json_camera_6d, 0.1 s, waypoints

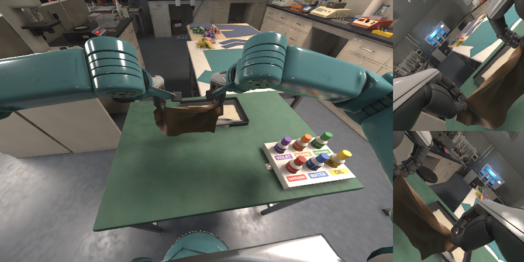R 66 -94 437, -2 53 85, -24 -83 51, 0, tips 15 39 123, 21 54 125, 4 55 124. L -113 -78 419, -3 52 85, 3 85 -52, 0, tips 16 -42 123, 21 -56 125, 4 -53 124. Base. Head -8 50. Camera 1264, 0 -64 -77
{"right": {"position": [0.066, -0.094, 0.437], "rotation": [-0.971, 0.192, -0.141, -0.238, -0.828, 0.507], "gripper": 0.000, "thumb": [0.015, 0.039, 0.123], "index": [0.021, 0.054, 0.125], "middle": [0.004, 0.055, 0.124]}, "left": {"position": [-0.113, -0.078, 0.419], "rotation": [0.999, -0.011, 0.037, 0.028, 0.855, -0.518], "gripper": 0.000, "thumb": [0.016, -0.042, 0.123], "index": [0.021, -0.056, 0.125], "middle": [0.004, -0.053, 0.124]}, "base": [0.000, 0.000, 0.000], "head": [-0.139, 0.872]}

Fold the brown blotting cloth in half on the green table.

{"right": {"position": [0.060, -0.097, 0.446], "rotation": [-0.971, 0.192, -0.141, -0.237, -0.838, 0.492], "gripper": 0.000, "thumb": [0.016, 0.045, 0.121], "index": [0.021, 0.050, 0.123], "middle": [0.004, 0.052, 0.123]}, "left": {"position": [-0.119, -0.081, 0.428], "rotation": [0.999, -0.013, 0.035, 0.029, 0.863, -0.504], "gripper": 0.000, "thumb": [0.016, -0.050, 0.120], "index": [0.020, -0.048, 0.122], "middle": [0.004, -0.052, 0.124]}, "base": [0.000, 0.000, 0.000], "head": [-0.141, 0.872]}
